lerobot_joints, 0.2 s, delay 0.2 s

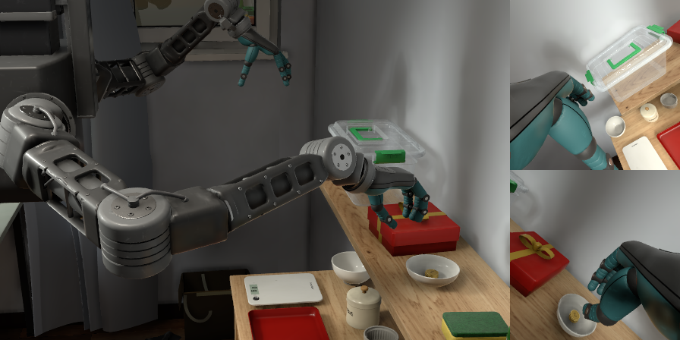R joints 69 57 -66 95 -122 41 -155, 692 -263 533, 36 12 -93, 88 30 38, 21, tips 15 29 124, 21 63 125, 4 66 125, -12 66 122. L joints 63 64 -30 116 68 -98 36, 509 336 664, 0 0 -100, -100 0 0, 96, tips 15 12 123, 21 -106 124, 4 -106 125, -13 -107 122. Torso joints 622. Base. Camera 306 -1367 1027, 10 94 -33, 99 -10 0
{"right_j1.pos": 69.0, "right_j2.pos": 57.1, "right_j3.pos": -65.7, "right_j4.pos": 94.9, "right_j5.pos": -122.1, "right_j6.pos": 40.9, "right_j7.pos": -155.2, "right_grip.pos": 22, "right_thumb_x.pos": 15.3, "right_thumb_y.pos": 28.6, "right_thumb_z.pos": 123.7, "right_index_x.pos": 21.0, "right_index_y.pos": 63.3, "right_index_z.pos": 124.7, "right_middle_x.pos": 4.1, "right_middle_y.pos": 65.8, "right_middle_z.pos": 124.7, "right_ring_x.pos": -12.4, "right_ring_y.pos": 65.9, "right_ring_z.pos": 121.8, "left_j1.pos": 62.7, "left_j2.pos": 64.4, "left_j3.pos": -29.8, "left_j4.pos": 115.6, "left_j5.pos": 68.5, "left_j6.pos": -98.2, "left_j7.pos": 36.2, "left_grip.pos": 100, "left_thumb_x.pos": 15.1, "left_thumb_y.pos": 12.0, "left_thumb_z.pos": 123.1, "left_index_x.pos": 21.1, "left_index_y.pos": -105.7, "left_index_z.pos": 124.2, "left_middle_x.pos": 4.0, "left_middle_y.pos": -106.2, "left_middle_z.pos": 125.3, "left_ring_x.pos": -12.5, "left_ring_y.pos": -106.9, "left_ring_z.pos": 121.5, "t1.pos": 621.9, "forward.pos": 0.0, "left.pos": 0.0, "turn_left.pos": 0.0}

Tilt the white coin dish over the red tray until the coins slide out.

{"right_j1.pos": 67.2, "right_j2.pos": 57.4, "right_j3.pos": -66.1, "right_j4.pos": 91.6, "right_j5.pos": -119.2, "right_j6.pos": 34.8, "right_j7.pos": -160.5, "right_grip.pos": 17, "right_thumb_x.pos": 15.4, "right_thumb_y.pos": 28.0, "right_thumb_z.pos": 123.7, "right_index_x.pos": 21.0, "right_index_y.pos": 65.5, "right_index_z.pos": 125.1, "right_middle_x.pos": 4.1, "right_middle_y.pos": 65.8, "right_middle_z.pos": 125.0, "right_ring_x.pos": -12.5, "right_ring_y.pos": 65.3, "right_ring_z.pos": 121.8, "left_j1.pos": 62.7, "left_j2.pos": 64.3, "left_j3.pos": -29.9, "left_j4.pos": 115.6, "left_j5.pos": 68.4, "left_j6.pos": -98.2, "left_j7.pos": 36.2, "left_grip.pos": 100, "left_thumb_x.pos": 15.1, "left_thumb_y.pos": 12.0, "left_thumb_z.pos": 123.1, "left_index_x.pos": 21.1, "left_index_y.pos": -105.7, "left_index_z.pos": 124.2, "left_middle_x.pos": 4.0, "left_middle_y.pos": -106.2, "left_middle_z.pos": 125.3, "left_ring_x.pos": -12.5, "left_ring_y.pos": -106.9, "left_ring_z.pos": 121.5, "t1.pos": 621.9, "forward.pos": 0.0, "left.pos": 0.0, "turn_left.pos": 0.0}
